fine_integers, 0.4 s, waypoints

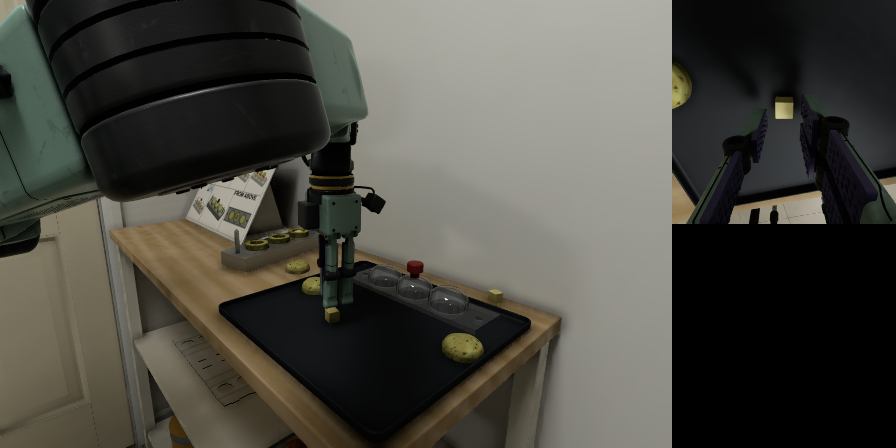R 615 -78 56, 0 0 -100, -22 -98 0, 28. Base. Camera 298 -487 281, 60 76 -23, 78 -62 0
61502,-7838,5634,31208,-3416,-53,2843,0,0,0

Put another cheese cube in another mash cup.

61513,-7856,3803,31211,-3410,-56,2843,1,2,0
